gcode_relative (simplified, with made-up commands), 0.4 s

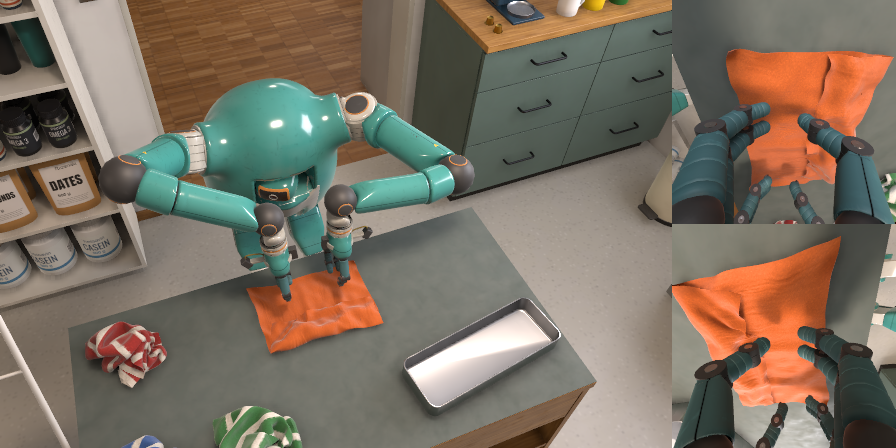R 432 -84 915, 10 7 -99, -99 11 -9, 30, tips 0 -24 146, 12 23 147, -12 23 146. L 432 48 913, 11 -7 -99, 99 -1 11, 30, tips 0 24 145, 12 -23 146, -12 -23 146. Base. Camera 1252 -234 2101, -62 21 -76, 33 94 -1

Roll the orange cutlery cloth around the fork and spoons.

T1 G91 G1 X-34.5 Y-10.0 Z-11.6 A-3.6 B5.5 C4.9 S30.2
T2 G91 G1 X-35.1 Y0.7 Z-12.5 A3.5 B5.2 C0.1 S30.1
